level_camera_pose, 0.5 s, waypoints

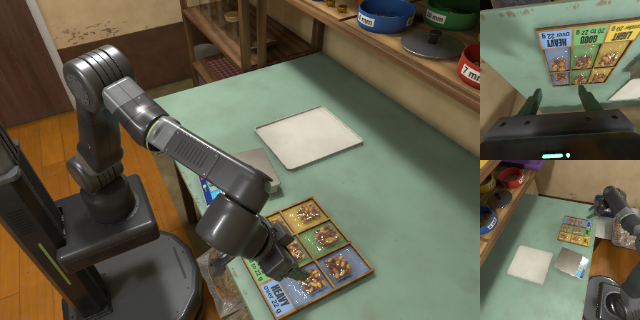R 72 628 381, 51 82 24, -42 0 91, 72. Base. Camera 781, -3 68 73, 100 5 0
R518657345551582524458500591072 B500500500

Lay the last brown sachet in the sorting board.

R515652344551582524458500591072
